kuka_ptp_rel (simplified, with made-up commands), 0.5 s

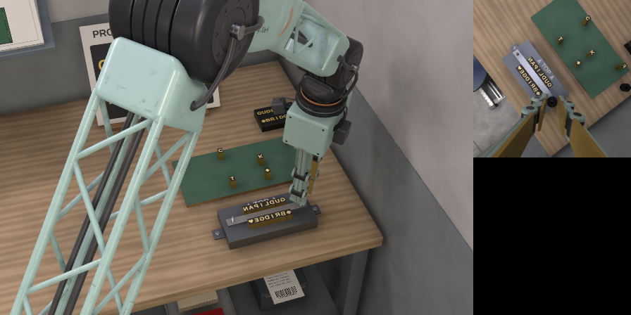R joints -4 39 94 6 48 -99, 841 83 81, -1 8 -100, 99 15 0, 23. Torso joints 17. Base. Camera 30 -366 1077, 57 43 -70, 59 -81 -1

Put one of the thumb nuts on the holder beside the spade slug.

PTP_REL {A1 -0.13, A2 0.27, A3 0.16, A4 -0.13, A5 -0.46, A6 0.00}
GRIP(0.0)
